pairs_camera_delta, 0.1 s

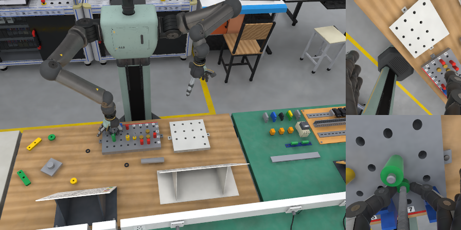R -351 108 1627, -4 64 77, -100 -6 -1, 18, tips 0 -19 145, 23 88 140, 0 16 147, -23 88 140. L 125 -160 1476, -4 64 77, -59 61 -54, 126, tips 0 76 145, 23 -74 147, 0 -74 147, -23 -74 147. Base. Camera 1379, 4 -64 -77

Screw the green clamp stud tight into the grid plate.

R: position x=+0 y=+0 z=+0 rotation rx=+0.0 ry=+0.2 rz=+0.2 grip=+2 thumb thumb_x=+0 thumb_y=-1 thumb_z=-1 index index_x=+0 index_y=+2 index_z=-1 middle middle_x=+0 middle_y=+0 middle_z=-1 ring ring_x=+0 ring_y=+1 ring_z=+0 | L: position x=+0 y=+0 z=+0 | base forward=+0 left=+0 turn_left=+0.0
